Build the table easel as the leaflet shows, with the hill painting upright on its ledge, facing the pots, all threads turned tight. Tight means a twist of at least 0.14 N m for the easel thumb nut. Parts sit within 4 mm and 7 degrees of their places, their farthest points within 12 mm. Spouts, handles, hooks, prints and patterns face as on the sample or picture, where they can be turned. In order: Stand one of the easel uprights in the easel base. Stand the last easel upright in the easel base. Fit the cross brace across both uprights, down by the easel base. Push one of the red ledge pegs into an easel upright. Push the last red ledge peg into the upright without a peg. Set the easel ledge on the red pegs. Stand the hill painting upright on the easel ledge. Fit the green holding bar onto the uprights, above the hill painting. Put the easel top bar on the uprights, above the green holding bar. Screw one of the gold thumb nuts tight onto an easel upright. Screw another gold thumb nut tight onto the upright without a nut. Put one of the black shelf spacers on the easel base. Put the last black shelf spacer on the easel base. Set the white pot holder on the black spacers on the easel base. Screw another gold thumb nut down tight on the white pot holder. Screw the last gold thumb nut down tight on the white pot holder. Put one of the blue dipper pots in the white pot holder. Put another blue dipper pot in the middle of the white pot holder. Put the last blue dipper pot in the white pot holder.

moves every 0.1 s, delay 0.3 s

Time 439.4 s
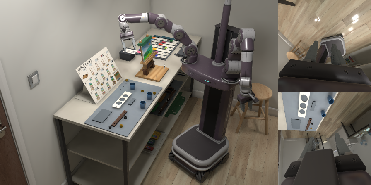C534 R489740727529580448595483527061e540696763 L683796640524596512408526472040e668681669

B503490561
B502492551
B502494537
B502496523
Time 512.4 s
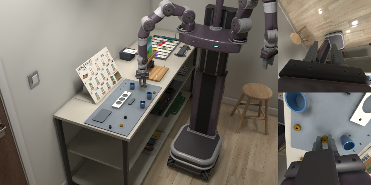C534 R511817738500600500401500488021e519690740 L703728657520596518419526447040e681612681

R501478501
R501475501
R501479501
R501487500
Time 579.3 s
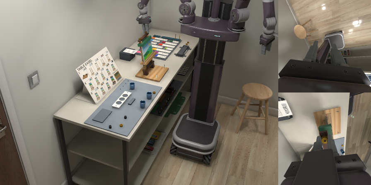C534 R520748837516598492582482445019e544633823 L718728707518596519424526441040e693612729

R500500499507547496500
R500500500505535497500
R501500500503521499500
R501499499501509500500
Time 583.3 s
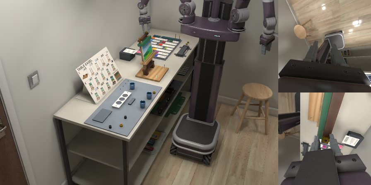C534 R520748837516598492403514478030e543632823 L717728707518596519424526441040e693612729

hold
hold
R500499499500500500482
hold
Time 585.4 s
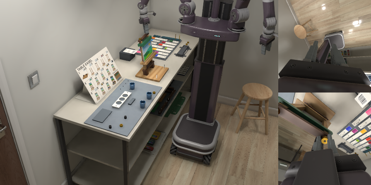C534 R520748837516598493482510598019e544633823 L717728707518596519424526441040e693612729

R500499499508555496500
R500499499508554496500
R501499499508554496500e503502499 Le500500499
R501499499508555496500
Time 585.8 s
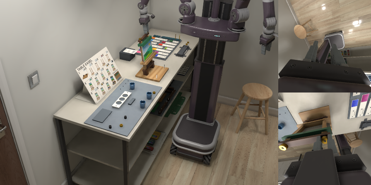C534 R520748837516598493558496581019e543633823 L717728707518596519424526441040e693612729

R501499499508555497500
R500499499508554497500
R500499499508554496500
R500499499508554496500
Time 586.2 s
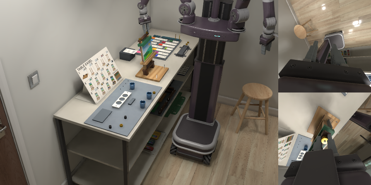C534 R520748837517598493598484512019e544633823 L717728707518596519424526441040e693612729

R500499499508554496500
R501499499509554496500
R501499499509554496500
R501499499508552496500
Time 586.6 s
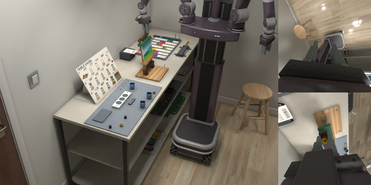C534 R520748837516598493581482445019e544633823 L717728707518596519424526441040e693612729

R501499500506541497500
R501499500504528498500
R500499499502515499500
R500499499
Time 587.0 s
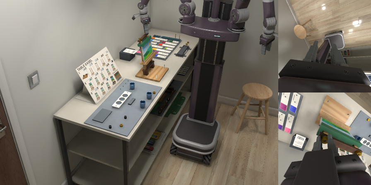C534 R520748837516598493508492401019e544633823 L717728707518596519424526441040e693612729

hold
hold
R501499499499500500512
hold
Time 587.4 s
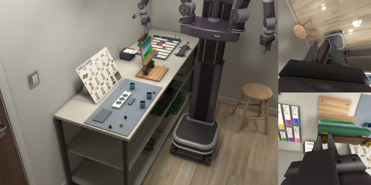C534 R520748837516598493490495401019e544633823 L717728707518596519424526441040e693612729

hold
hold
R500499500498488501500
R500499500495468502500
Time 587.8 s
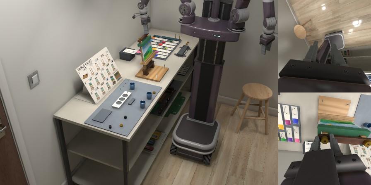C534 R520748837516598492490494401031e544633823 L717728707518596519424526441040e693612729

R501500500493454504500
R501500500492449504500
R501499499492448504500
R500499499492448504500
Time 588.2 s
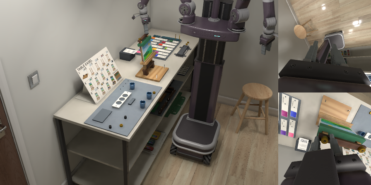C534 R520748837516598493520489403031e544633823 L718728707518596519424526441040e693612729

R500499500492448504500
R500499500492448504500
R501500500491448504500
R501500500491448504500
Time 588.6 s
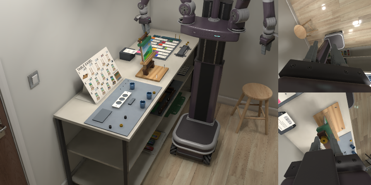C534 R520748837516598493588482455031e544633823 L718728707518596519424526441040e693612729

R500499500492449504500
R500499499492449504500
R501499499492448504500
R501499499492448504500
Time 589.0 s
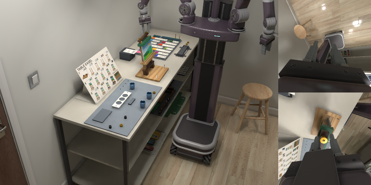C534 R520748837516598492594487531031e544633823 L717728707518596519424526441040e693612729

R500499500492448504500
R500500500492448504500
R501500500492448504500
R501499500492449504500
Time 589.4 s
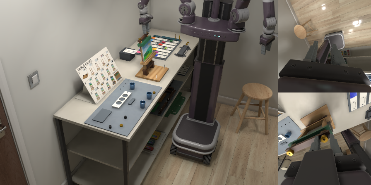C534 R520748837516598492545500589031e544633823 L718728707518596519424526441040e693612729

R500499500492448504500
R500499499492448504500
R501499499492448504500
R501499499492448504500
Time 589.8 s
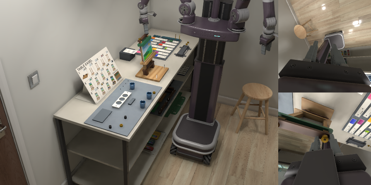C534 R520748837516598492470512595031e544633823 L717728707518596519424526441040e693612729

R501500500492448504500
R500500500492448504500
R500499500492449504500
R500499500492448504500
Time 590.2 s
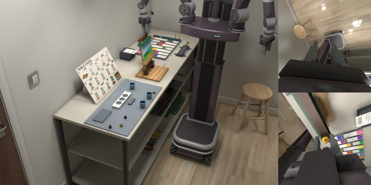C534 R520748837516598492412518544031e544633823 L718728707518596519424526441040e693612729

R501499500492448504500
R501499499492448504500
R501499499494460504500
R500499500497481502500
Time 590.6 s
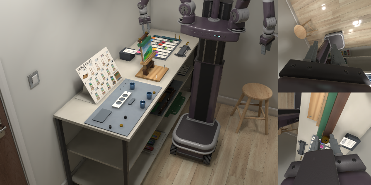C534 R520748837517598493406513468031e544633823 L717728707518596519424526441040e693612729

R500500500499495500500
hold
R501499499500501500481
hold
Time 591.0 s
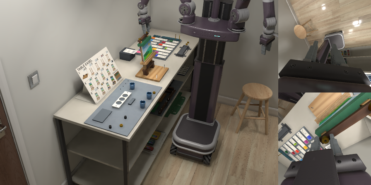C534 R520748837516598493424508436031e544633823 L718728707518596519424526441040e693612729

hold
R500499500
R500499500502512499500
R501499500505533498490
R501499500508548497500
